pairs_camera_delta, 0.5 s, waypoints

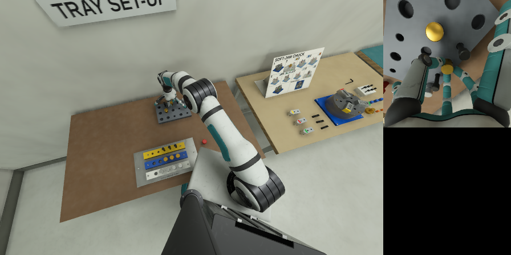R -160 -194 993, 0 41 91, 9 -91 41, 25, tips 0 -20 147, 113 -37 129, 12 17 146, -12 17 147, -113 -37 129. Base. Head 18 66. Camera 875, 0 -41 -91

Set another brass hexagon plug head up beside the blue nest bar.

position x=+0 y=-6 z=-13 rotation rx=+0.0 ry=-0.1 rz=+0.0 grip=-18 thumb thumb_x=+0 thumb_y=+13 thumb_z=-7 index index_x=-11 index_y=+4 index_z=+9 middle middle_x=-6 middle_y=-9 middle_z=-6 ring ring_x=+8 ring_y=-10 ring_z=-7 little little_x=+11 little_y=+4 little_z=+9 | base forward=+0 left=+0 turn_left=+0.0
